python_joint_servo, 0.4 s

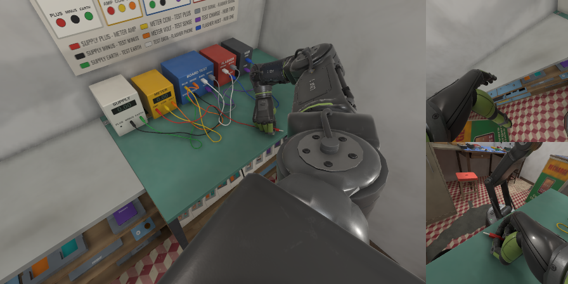R joints 73 72 -118 47 -56 99 44, 215 -601 -4, -41 -15 -90, -35 94 0, 0, tips 18 36 105, 19 56 107, 6 43 71, -10 40 64, -21 40 57. L joints 113 96 -88 141 82 -81 46, 332 325 259, 0 0 -100, -100 0 0, 96, tips 15 12 123, 21 -106 124, 4 -106 125, -13 -107 122, -28 -104 102. Torso joints 458. Base. Head -50 51. Camera 69 -59 571, 40 -48 -78, -77 -64 0
right.servo_j([1.268, 1.256, -2.051, 0.819, -0.977, 1.737, 0.772])
right.gripper.move(0.000)
right.move_thumb(0.018, 0.036, 0.105)
right.move_index(0.019, 0.056, 0.107)
right.move_middle(0.006, 0.043, 0.071)
right.move_ring(-0.010, 0.040, 0.064)
right.move_little(-0.021, 0.040, 0.057)
left.servo_j([1.964, 1.674, -1.527, 2.468, 1.427, -1.420, 0.806])
left.gripper.move(0.096)
left.move_thumb(0.015, 0.012, 0.123)
left.move_index(0.021, -0.106, 0.124)
left.move_middle(0.004, -0.106, 0.125)
left.move_ring(-0.013, -0.107, 0.122)
left.move_little(-0.028, -0.104, 0.102)
torso.move(0.458)
base.move(0.000, 0.000, 0.000)
head.move(-0.879, 0.898)

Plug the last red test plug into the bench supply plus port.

right.servo_j([1.399, 1.328, -2.032, 0.968, -1.095, 1.787, 0.827])
right.move_thumb(0.019, 0.044, 0.102)
right.move_index(0.020, 0.046, 0.103)
right.move_middle(0.006, 0.044, 0.067)
right.move_ring(-0.010, 0.040, 0.059)
right.move_little(-0.021, 0.040, 0.055)
left.servo_j([1.964, 1.675, -1.528, 2.468, 1.427, -1.420, 0.805])
